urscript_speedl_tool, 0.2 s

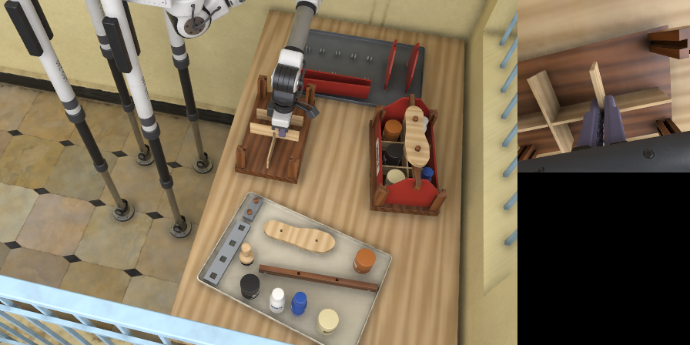R 69 1184 869, 0 100 -1, -23 0 -97, 4. Base. Camera 1279, 0 85 52, 100 0 0

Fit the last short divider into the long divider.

speedl(in_tool([0.000, -0.001, 0.109, 0.00, 0.00, 0.00]), a=5)
rq_move(255)
set_base([0.000, 0.000, 0.00])
